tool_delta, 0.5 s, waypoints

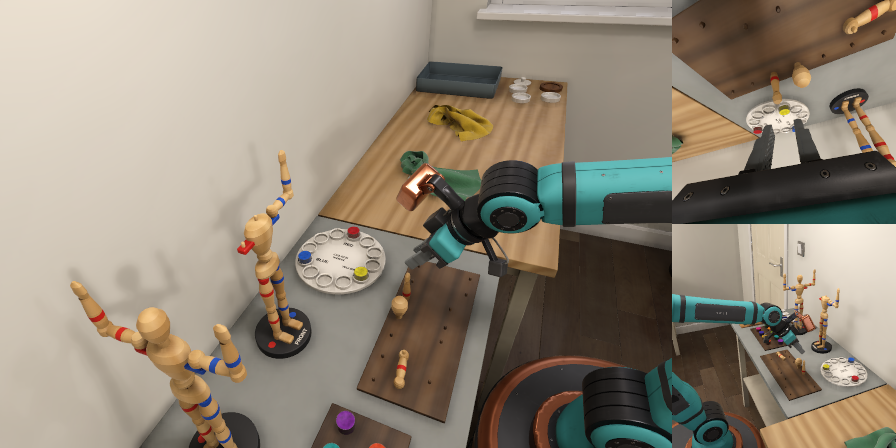R 117 534 550, -50 80 32, -55 0 -84, 28. Camera 679, -4 63 78, 100 7 0

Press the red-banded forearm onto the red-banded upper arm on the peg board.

R545488544485495480500
